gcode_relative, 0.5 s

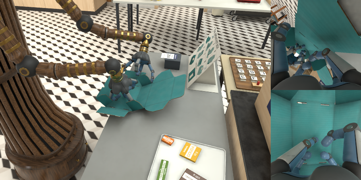R 674 -2 21, 10 37 -92, 73 -65 -19, 14, tips 0 0 178, 34 0 132, 0 34 132, -34 0 132. L 703 182 33, -7 -75 -66, 2 66 -75, 0, tips 0 -20 150, 115 0 177, 0 -35 132, -100 0 179. Base. Camera 967 -992 841, -18 78 -60, 97 23 0

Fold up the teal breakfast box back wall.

T1 G91 G1 X0.0 Y0.0 Z0.0 A0.0 B0.0 C0.0 S30.1
T1 M100 (thumb) 0.0 -0.9 0.8
T2 G91 G1 X10.8 Y-30.5 Z-10.5 A-1.9 B-0.4 C-3.0 S0.0
